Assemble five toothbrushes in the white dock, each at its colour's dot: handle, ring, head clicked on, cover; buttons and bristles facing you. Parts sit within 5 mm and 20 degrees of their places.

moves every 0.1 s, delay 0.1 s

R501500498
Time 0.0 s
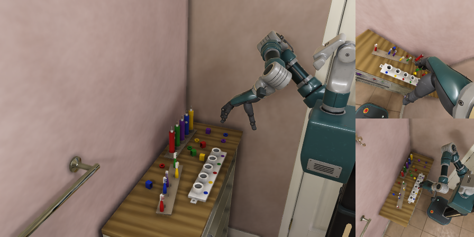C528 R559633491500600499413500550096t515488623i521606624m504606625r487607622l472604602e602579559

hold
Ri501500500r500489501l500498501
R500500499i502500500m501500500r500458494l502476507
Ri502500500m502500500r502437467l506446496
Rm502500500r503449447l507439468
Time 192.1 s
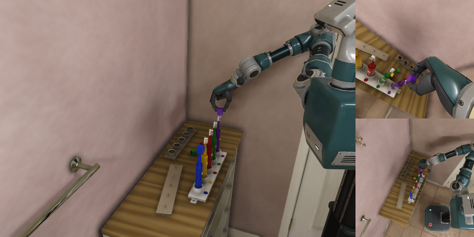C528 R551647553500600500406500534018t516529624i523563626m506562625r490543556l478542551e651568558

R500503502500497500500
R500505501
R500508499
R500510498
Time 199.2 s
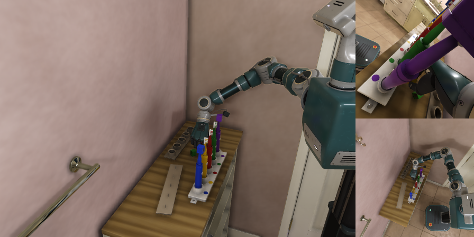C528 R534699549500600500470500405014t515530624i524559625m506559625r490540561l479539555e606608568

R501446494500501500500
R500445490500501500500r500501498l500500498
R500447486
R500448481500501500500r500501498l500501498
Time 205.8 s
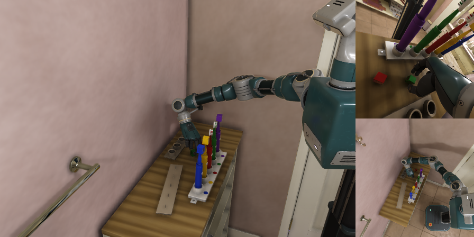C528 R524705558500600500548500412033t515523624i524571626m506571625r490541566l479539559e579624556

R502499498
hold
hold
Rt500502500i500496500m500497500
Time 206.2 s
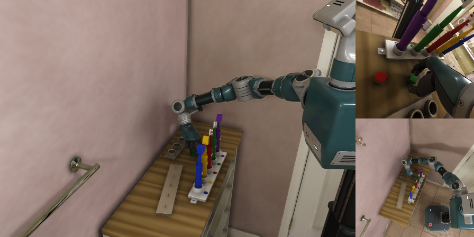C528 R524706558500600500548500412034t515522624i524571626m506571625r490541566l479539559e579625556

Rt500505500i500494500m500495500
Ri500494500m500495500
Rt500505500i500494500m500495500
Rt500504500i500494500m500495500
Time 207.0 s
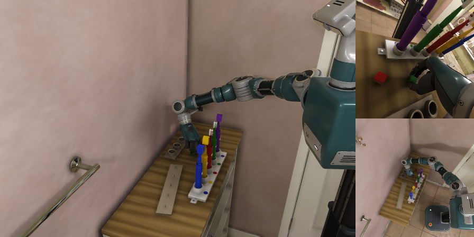C528 R524706558500600500548500412017t515529625i524560626m506561626r490541566l479539559e579625556

Rt502521493i498491496m500493495r500500497l500500498
R501499499t503529489i497487495m500490494
R501494499t503526490r500500497l501500497
R502486498500502500500m499489495r500500497e503491505
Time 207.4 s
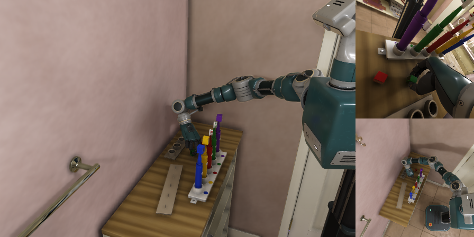C528 R524706558500600500548500412014t515531624i524559626m507560625r490540563l479539557e579625555

R504473496500507500500t503525491i498486495l501501498
R507462494500512500500r500500497l500500498
R510453491500515501500
R513449488500517500500r500501497l500500498
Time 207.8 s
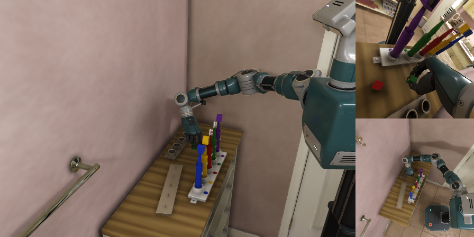C528 R525695557500600500537500407014t515531624i524559626m506560625r490540560l479540555e584619560

R514448486500518500500
R514448485500518500500r500501497l500501498
R513447485499518500500
R514447486499519500500
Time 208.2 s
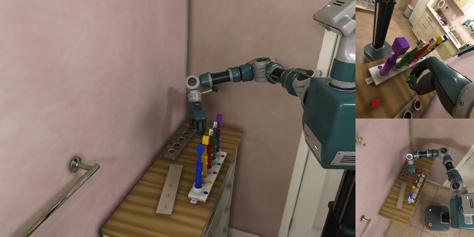C528 R531674552500600501513501401014t515531624i524559626m506560625r490541557l479540552e600607568

R514448486499519500500r500501499l500501499
R514449486500518500500
R515451484500518500500
R517457482499518500500
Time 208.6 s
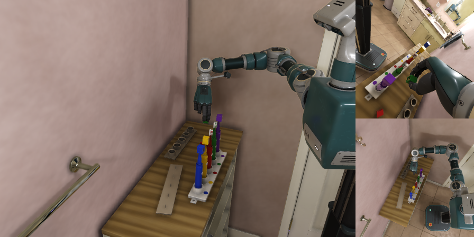C528 R536652546500600501488501401014t515531624i524559626m506560625r490542556l478541551e614597570

R521475479499517500500e535483497
R523495478499515500500e533485495
R517508484500510500500
R509511491
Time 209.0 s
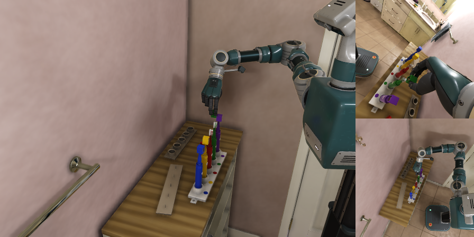C528 R544644539500600500465500406014t515531624i524559626m506560625r490542556l478541551e628589569

R502508497500501500500
hold
hold
hold
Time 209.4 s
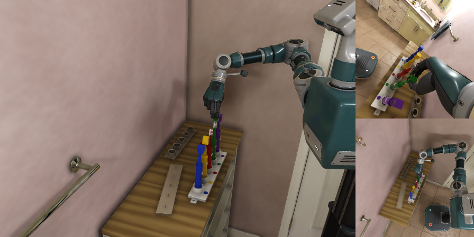C528 R545647538500600500463500407014t515531624i524559626m506560625r490542556l478541551e631588568

R501501498499503499500
R500504497498505498500
R500506498498504498500
R500508498
R500509499
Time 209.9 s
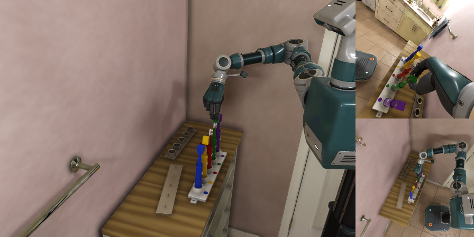C528 R545649537502600498459499409014t515531624i524559626m506560625r490542556l478541551e630588568

R501511499
R501513499500501501500
R501514499
R501512499
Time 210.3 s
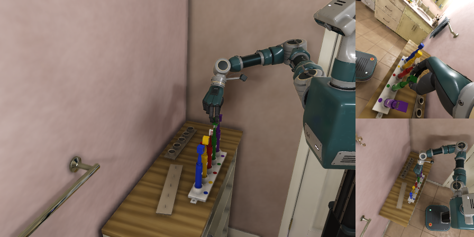C528 R545653537501600498459498409014t515531624i524559626m506560625r490542556l478541551e630588569

R501511499
hold
R501504499
hold
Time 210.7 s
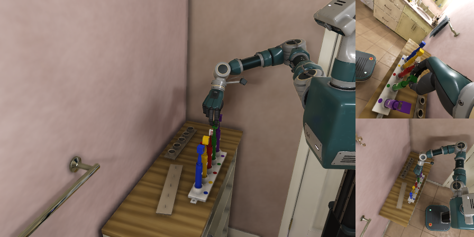C528 R545656537501600497458498409014t515531624i524559626m506560625r490542556l478541551e629588569

hold
R501501499t501513497i499493498m500494498
R501500498t500499500i500499500m500499500
Ri500501500m500501500
R501499499t500499500i500502500m500502500
R501494499t500499500i500503500m500503500
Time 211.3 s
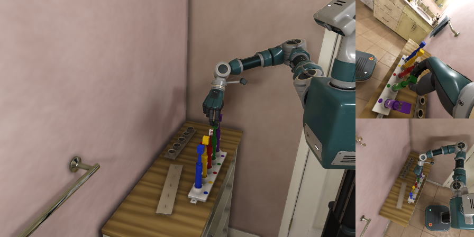C528 R545656537501600498458498409017t515528624i524560626m507561625r490542556l478541551e630588569

R501488500500499500500t500498500i500503500m500503500
R499480505500495500500t500493500i500510500m500508500r500500503l500499501
R498476513500490500500t500492500i500511500m500510500r500499504l501498505
R495481527500486500500r500497505
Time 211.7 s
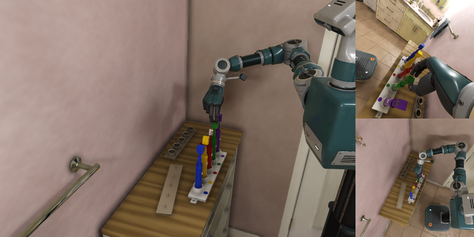C528 R545652538501600497461498408024t515526624i524565626m507565625r490542557l478541551e630588569

R493490539500483500500r500499505l500499503
R492503545500481500500r500499504l500500502
R492514543501481501500r500501503l500500502
R493526538501481501500r500500502l501499502
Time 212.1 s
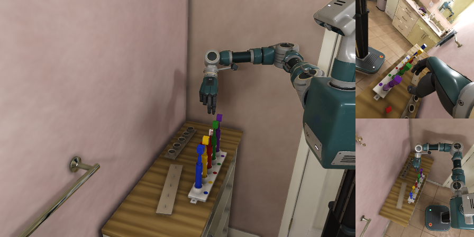C528 R542648555501600497485497401038t515520624i524574626m507573625r490540564l478539557e622592570

R495534533501481500500r500500502l500500502
R496541530501480500500l500500502
R496544528501480501500
R496547523501481501500
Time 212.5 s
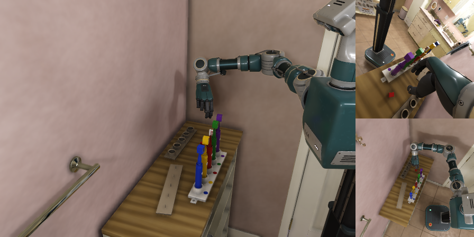C528 R539662569501600498513497401039t515520624i524574626m507573625r490540566l478539559e609600570

R498549518502481500500
R499552511502481500500
R500553505502482501500
R501550501501484501500
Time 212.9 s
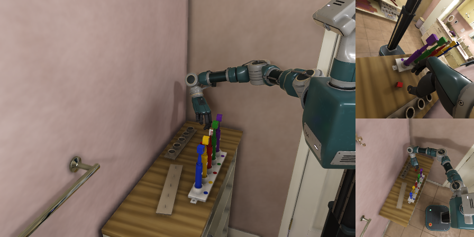C528 R537680575501600498535498406039t515520624i524574626m507573625r490540566l478539560e595610566

R502543499501486500500e475520487
R501530499501490500500
R501518499502493501500
R502508499
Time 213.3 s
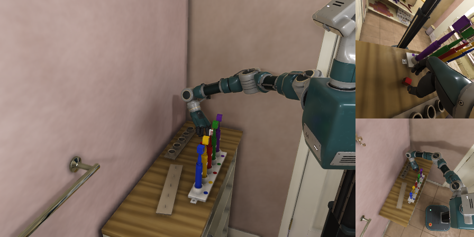C528 R537699576500600499553499416039t515520624i524574626m507573625r490540566l478539560e586618561

hold
hold
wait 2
R500505498t500503500i500498499m500498500
R501510498t501506499i499495499m500497499
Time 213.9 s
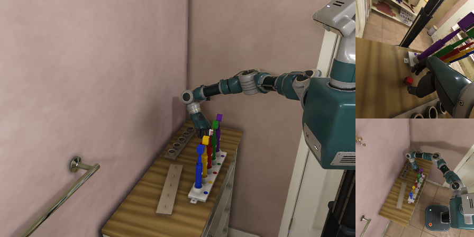C528 R537700576500600500555500417039t515520624i524574626m507573625r490540566l478539560e586619561

R501514498t500502500i500498500m500498500
R501512499500501500500t501507499i499496499m500497499r500500499l501500499
R501508498t500499500i500501500m500500501r499500500l501500500
hold
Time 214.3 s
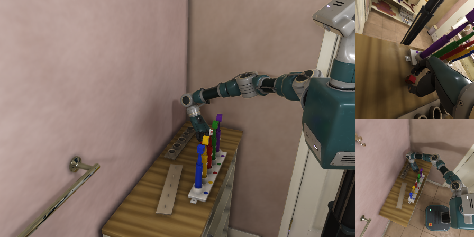C528 R537705576500600500555500416031t515524624i524570625m507571625r490540566l479539559e583622559

Rr500500501
Rt500498501
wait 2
Rt500505500i500496500m500494500
Rt500506500
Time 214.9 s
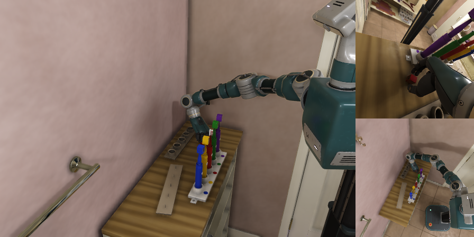C528 R537706576500600500554500416034t515522625i524571625m507571626r490540566l479539560e583623559

Rt500506499i500496500m500494499
Rt500505500i500496500m500494500
Rt500504500i500496500m500495500
Rt500503500i500496500m500495500
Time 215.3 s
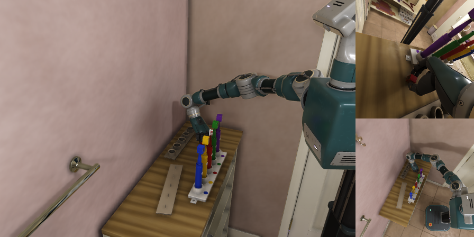C528 R537706576500600500554500416021t515529624i524566625m507564625r490540566l479539560e583623559

Rt500499500i500496500m500499500
Ri500496500
Ri500495500
Rt500506499i500499500m500497499
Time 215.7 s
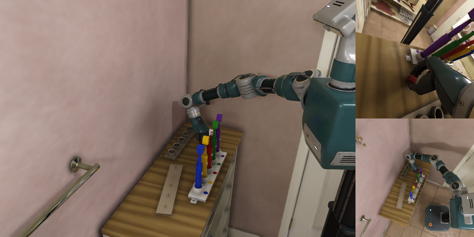C528 R537706576500600500554500416018t515528625i524562625m507561626r490540566l479539560e583623559

Rt501517496i499495498m499492497r500500498l500501498
Rt503525491i498491496m499488494r500500497l500500497
R501496498t503526490i498488495m499487494
R501490498500501500500i498487495m499486494r500500497l501500497
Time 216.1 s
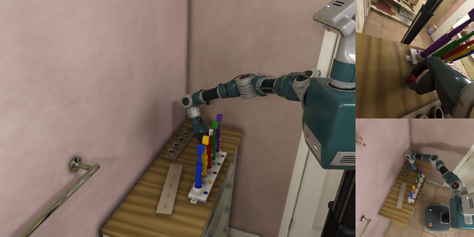C528 R537706576500600500554500416014t515531624i524561625m506560625r490540565l479539558e583623559

R502478497500504500500r500500497
R502464494500509500500r500500497l501501498
R502453489500513500500r500500497l500500498
R502448483500515500500
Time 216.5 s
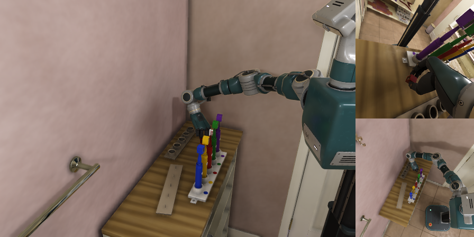C528 R537701575500600500551500414014t515531624i524561625m506560626r490540561l479539555e588618562

R502446477500516500500r500501497l500500498
R501446473500517500500
R501447472499517501500
R501448472499516500500t502525491r499501499l500501499
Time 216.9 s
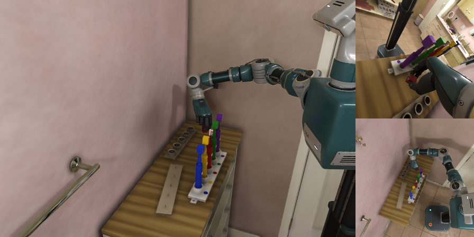C528 R537677567500600501529501404014t515531624i524561625m506560626r491541558l479540553e601607568

R501448472499516500500
R501448471499516500500
R502452468500517500500r500501499l500501499
R502458462500518500500
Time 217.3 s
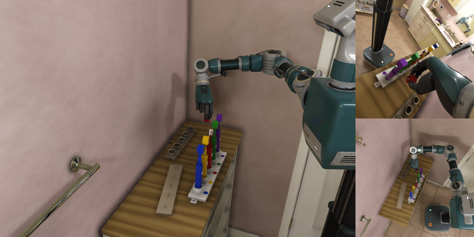C528 R537656556500600500507500400014t515531624i524561625m506560626r490541557l479541552e611599570

R502469453499519500500
R501482446499519500500
R501496445499517500500
R501505448500515500500
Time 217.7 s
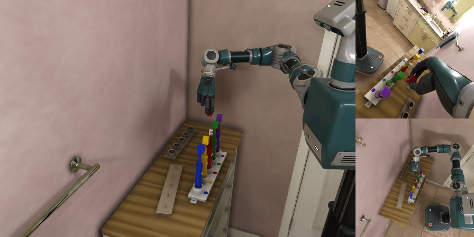C528 R538643539500600500481500402014t515531624i524560625m506560626r490542556l478541551e619593570

R502510460499512500500
R502512475499508500500
R501510488
hold
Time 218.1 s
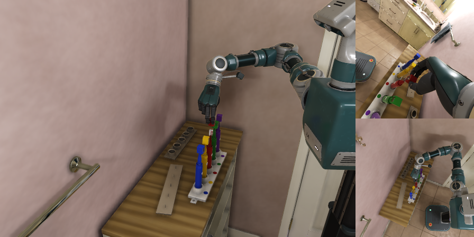C528 R538646522500600500465500406014t515531624i524560625m506560626r490542556l478541551e621592570

hold
hold
R501502498500498501500
R500505497500496501500
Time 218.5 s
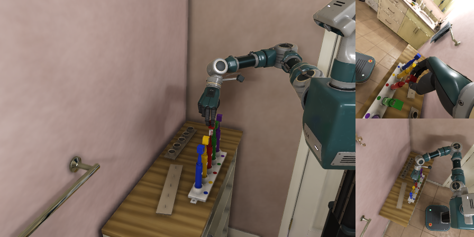C528 R538647521500600500464500407014t515531624i524560625m506560626r490542556l478541551e621592570

R500507498
R500508499500498500500
R501509499
R501511498500500500500
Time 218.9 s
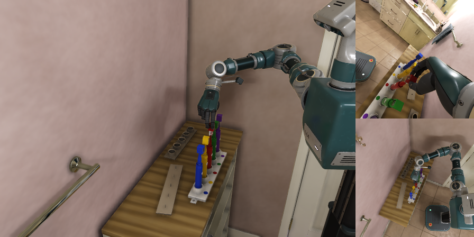C528 R538650521500600499468499405014t515531624i524560625m506560626r490542556l478541551e619593570

R501513499501501500500
R501514499
R501513499500501500500
R501511499
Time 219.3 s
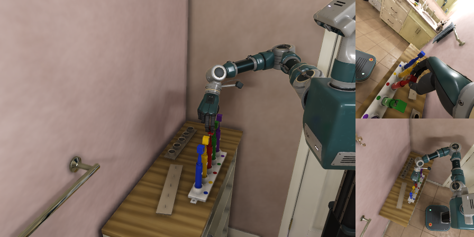C528 R538655521500600500467500405014t515531624i524560625m506560626r490542556l478541551e619594570

R501507499
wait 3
R501502499t500513496i499494498m500493497
R501500499t500499500i500499500m500499500
R501500499i500501500m500501500
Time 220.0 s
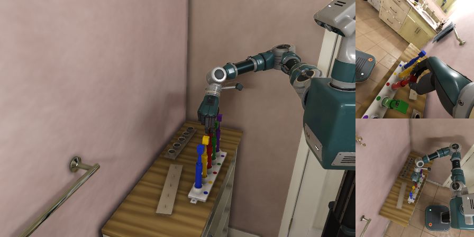C528 R538656521499600499467499406014t515531624i524560625m506560625r490542556l478541551e619594570

R501499499t500499500i500502500m500502500
R501494499t500499500i500503500m500503500
R501485499t500498500i500503500m500503500
R498471499t500493500i500508500m500509500r500500503l500500502
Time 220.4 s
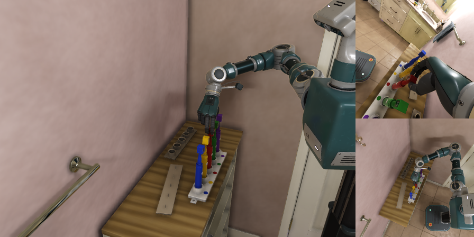C528 R538656521500600500467499406018t515529624i524562625m506562626r490542556l478541551e619594570

R495459500t500488500i500513500m500514500r500499504l500499503
R490453503t500488500i500514500m500514500r500497505l501498506
R488455504r500499505
R489466503r500500504l500500503
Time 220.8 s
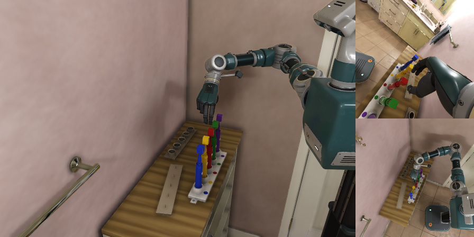C528 R536641522499600500467499406042t515518625i524575625m506575626r490541560l478540554e618594570

R493478502r500501503l500500502
R498490500501500499500r500500502l500500502
R501496499r500500502
hold
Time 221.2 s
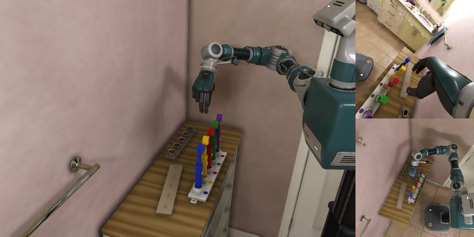C528 R532631523500600500467500406050t515514624i524579625m506579626r490541565l478540558e614596570

Rl500499501
hold
hold
hold
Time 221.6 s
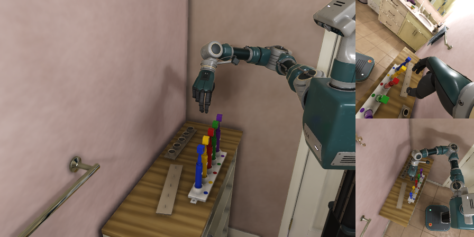C528 R532631523500600500467500406050t515514624i524579625m506579626r490541566l478539560e614596570

hold
hold
hold
hold
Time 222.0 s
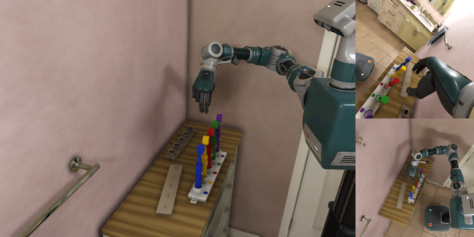C528 R532631523500600500467500406050t515514624i524579625m506579626r490541566l478539560e614596570

done
